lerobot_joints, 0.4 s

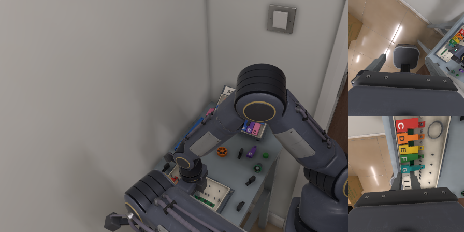R joints -30 43 -45 111 16 35 8, 431 -237 44, 0 0 -100, -46 -89 0, 22. L joints -30 29 3 86 -19 77 38, 444 39 264, 0 0 -100, 0 -100 0, 110. Torso joints 501. Base. Camera 324 285 901, 18 -71 -68, -98 -13 -12
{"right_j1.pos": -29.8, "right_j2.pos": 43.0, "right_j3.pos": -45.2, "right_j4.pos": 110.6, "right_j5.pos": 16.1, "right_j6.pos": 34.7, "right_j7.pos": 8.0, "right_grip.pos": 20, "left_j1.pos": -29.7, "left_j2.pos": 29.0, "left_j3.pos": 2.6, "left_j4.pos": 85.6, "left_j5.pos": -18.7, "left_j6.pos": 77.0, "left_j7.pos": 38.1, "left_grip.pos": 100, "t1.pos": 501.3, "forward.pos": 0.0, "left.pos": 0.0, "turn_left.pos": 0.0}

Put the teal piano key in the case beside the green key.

{"right_j1.pos": -28.1, "right_j2.pos": 44.4, "right_j3.pos": -44.0, "right_j4.pos": 110.4, "right_j5.pos": 17.0, "right_j6.pos": 33.2, "right_j7.pos": 7.6, "right_grip.pos": 13, "left_j1.pos": -29.7, "left_j2.pos": 29.0, "left_j3.pos": 2.6, "left_j4.pos": 85.6, "left_j5.pos": -18.7, "left_j6.pos": 77.0, "left_j7.pos": 38.1, "left_grip.pos": 100, "t1.pos": 501.3, "forward.pos": 0.0, "left.pos": -0.1, "turn_left.pos": 0.0}
